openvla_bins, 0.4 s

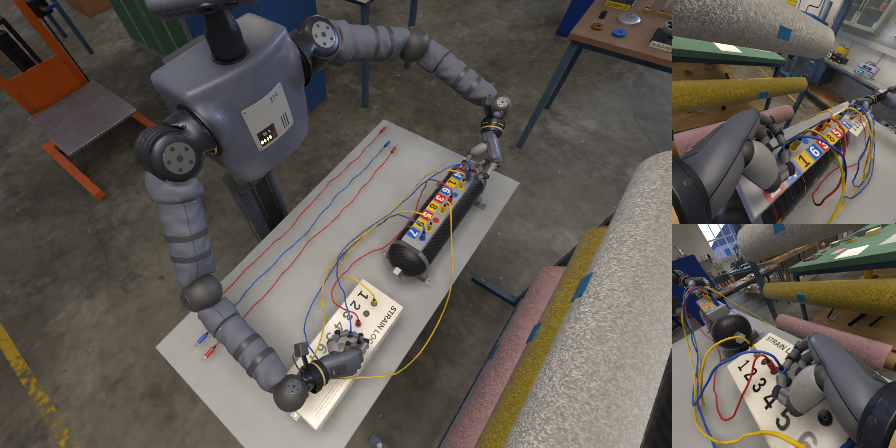R 40 282 872, 18 -39 90, 98 9 -15, 1, tips 21 35 107, 18 57 108, 6 45 63, -10 43 56, -22 42 50. L 388 -143 989, -67 67 32, -48 -72 49, 1, tips 19 -35 107, 20 -57 108, 7 -45 62, -10 -43 56, -22 -42 51. Base. Camera 978, -8 -52 -85

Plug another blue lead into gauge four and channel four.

131 126 125 121 127 129 19 129 115 133 125 141 134 128 128 128 128 128 128 128 128 128 129 128 126 132 134 124 18 128 141 134 126 115 133 128 128 128 128 128 128 128 128 128 128 128 128
